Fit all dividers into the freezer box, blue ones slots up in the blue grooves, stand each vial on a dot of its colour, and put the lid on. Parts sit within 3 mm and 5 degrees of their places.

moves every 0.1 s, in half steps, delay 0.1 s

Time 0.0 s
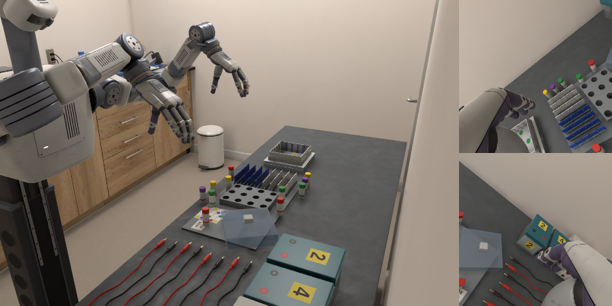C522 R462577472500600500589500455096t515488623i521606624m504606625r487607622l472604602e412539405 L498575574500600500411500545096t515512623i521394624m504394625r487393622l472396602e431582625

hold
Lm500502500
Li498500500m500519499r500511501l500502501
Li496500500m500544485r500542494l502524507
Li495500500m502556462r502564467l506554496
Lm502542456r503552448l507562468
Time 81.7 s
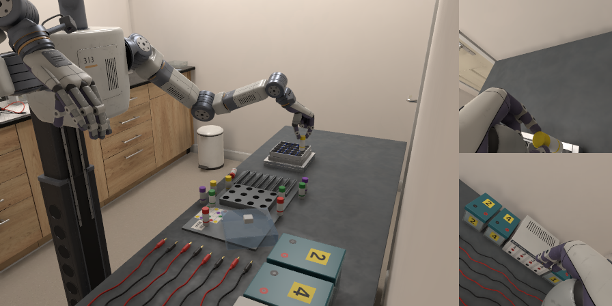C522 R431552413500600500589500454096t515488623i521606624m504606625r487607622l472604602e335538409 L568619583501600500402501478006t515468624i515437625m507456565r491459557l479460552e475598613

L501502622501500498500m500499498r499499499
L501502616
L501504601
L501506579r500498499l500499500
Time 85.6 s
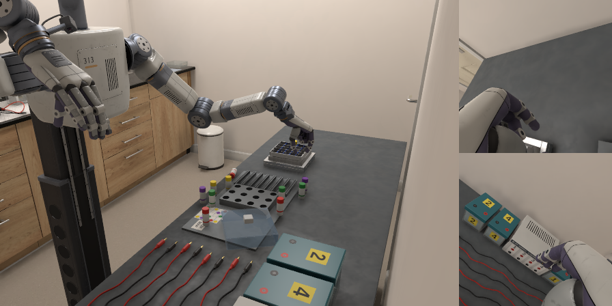C522 R431552413500600500589500454096t515488623i521606624m504606625r487607622l472604602e335538409 L565629566500600500402500478018t515476624i515430625m507456574r490459564l479461558e473603606

L493508379r500501501e515492421
L493516394
L494522412r500500501
L497528443
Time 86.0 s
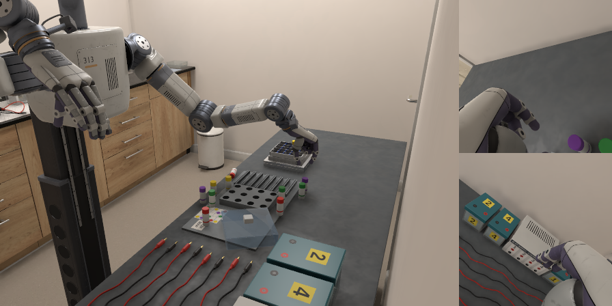C522 R431552413500600500589500454096t515488623i521606624m504606625r487607622l472604602e335538409 L564631544499600500402499478018t515476624i515430625m507456574r490460566l478461560e476602590

L498528469
L499520490
hold
hold
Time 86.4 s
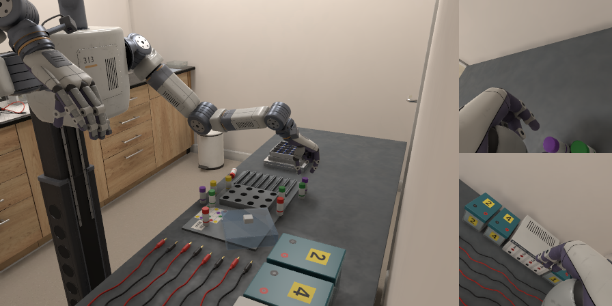C522 R431552413500600500589500454096t515488623i521606624m504606625r487607622l472604602e335538409 L564635538500600500402499478018t515476624i515430625m507456574r490460566l478461560e476602584

hold
L500520500502500499500
L500540500t501496499i501504499r500500499l501500499
L500544500t500496500i500504500r499500500l501500500
L500528500t500496500
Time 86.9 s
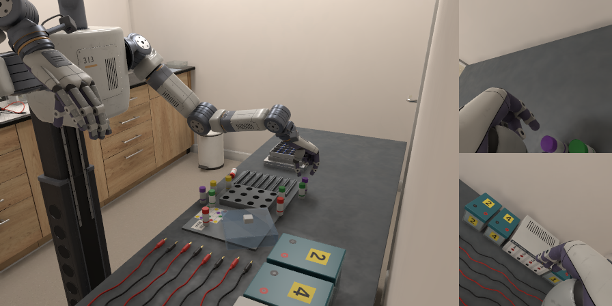C522 R431552413500600500589500454096t515488623i521606624m504606625r487607622l472604602e335538409 L564639538500600500402500478017t515475624i515430625m507456574r490460566l479461560e475603584

L500512500i499502501
L500502500t500497500i500504500
L500482500t500497500i500505500r501500500
L500460500t500496500i500506500
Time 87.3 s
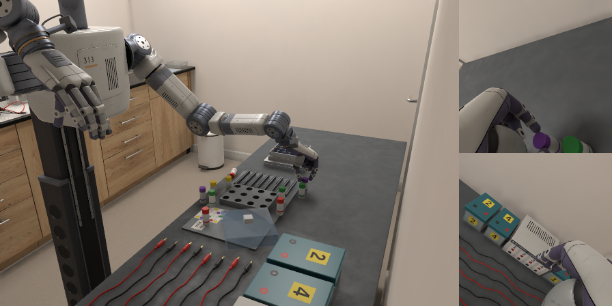C522 R431552413500600500589500454096t515488623i521606624m504606625r487607622l472604602e335538409 L564642538500600500402500478011t515471624i515434626m507456574r489460566l479461560e474603584

L502428508t500501500i500501500
L501406520t501496499i501505498r500500499l500500499
L506404550t501492498i502508497m500500497r500500497l500500497
L507420579500500500500t501488497i502510497l501500497
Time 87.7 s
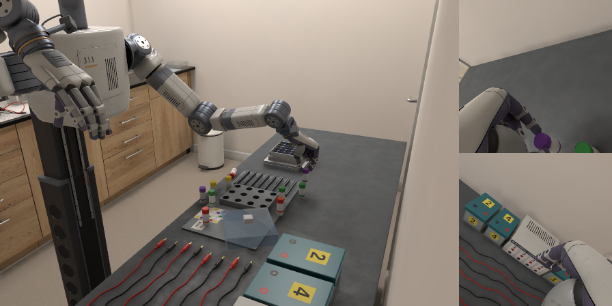C522 R431552413500600500589500454096t515488623i521606624m504606625r487607622l472604602e335538409 L564631540500600500402500478009t515471624i515437626m507456574r490460566l479461560e476602585

L512450604t501487496i501510497m500500497r500500497e506492575
L512472617m500500497r500500497l501499497
L513490623500500500500i501512497m500500497
L513496621m500500497r500500497
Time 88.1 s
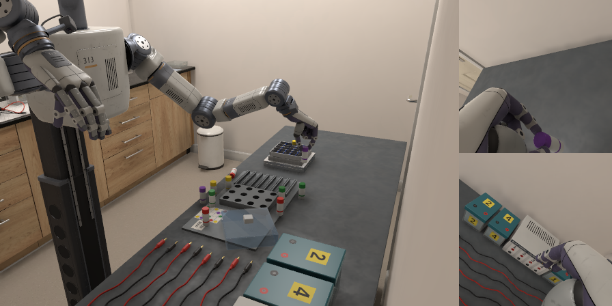C522 R431552413500600500589500454096t515488623i521606624m504606625r487607622l472604602e335538409 L566620557500600500402500478007t515469624i515438625m507456570r491460562l480461556e478600597

L513500621i502512496m500500497r499500497l500500498
L511500623501500498500
L511500623i502512496m500500497r500499497l500500498
L513502621
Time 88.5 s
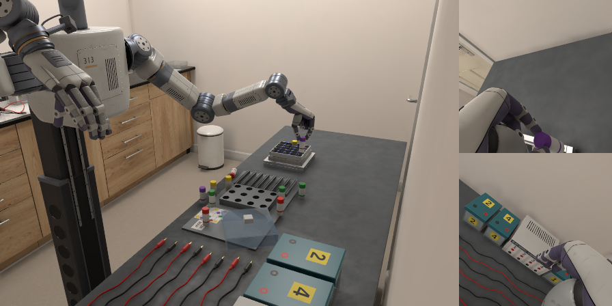C522 R431552413500600500589500454096t515488623i521606624m504606625r487607622l472604602e335538409 L568619580501600500402501478007t515469624i515438625m507456567r490460559l479460554e474599612

L512504611m500500497r500499498l500499498
L510506597
L507508569
L504508545m500499499r499498499l500499499
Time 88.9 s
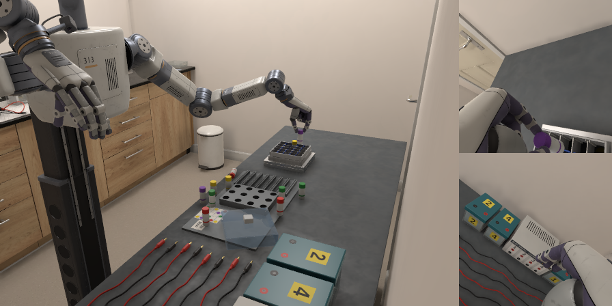C522 R431552413500600500589500454096t515488623i521606624m504606625r487607622l472604602e335538409 L570620602501600501402501478007t515469624i515438625m507456564r490459557l479460551e471597623

L501508520
hold
hold
hold
